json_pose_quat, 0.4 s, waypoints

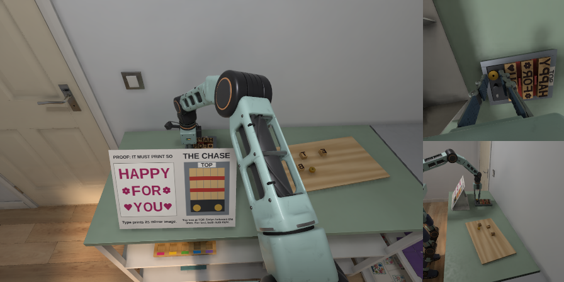R 614 205 859, -1 0 -100, 100 4 -1, 32. Base. Camera 1 133 1566, 71 -2 -71, -3 -100 0
{"arm": {"position": [0.614, 0.205, 0.859], "rotation": [0.003, -0.693, -0.721, 0.005], "gripper": 0.032}, "base": [0.000, 0.000, 0.000]}

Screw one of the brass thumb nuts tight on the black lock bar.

{"arm": {"position": [0.613, 0.205, 0.853], "rotation": [0.003, -0.622, -0.783, 0.005], "gripper": 0.020}}
